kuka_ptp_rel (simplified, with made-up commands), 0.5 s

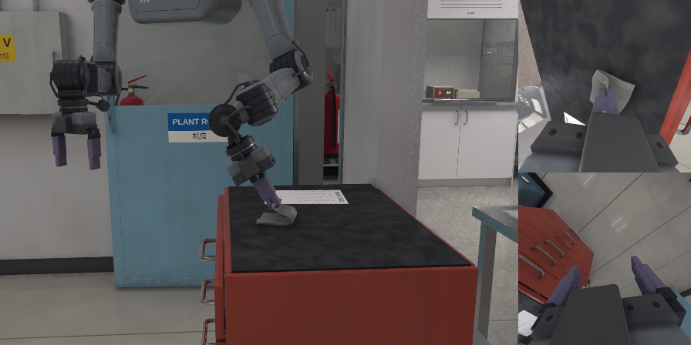R joints 14 -7 -29 83 6 -98 24, 463 -18 1039, 0 0 -100, 0 -100 0, 94. L joints 6 26 -3 77 -62 -94 78, 385 461 971, -15 48 -86, 26 -82 -50, 2. Torso joints 703. Camera 1430 902 1271, -89 -41 -20, -41 91 -1

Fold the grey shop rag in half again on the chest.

L: PTP_REL {A1 -3.24, A2 -6.20, A3 11.52, A4 8.62, A5 -3.45, A6 -10.85, A7 -6.15}
L: GRIP(0.0)
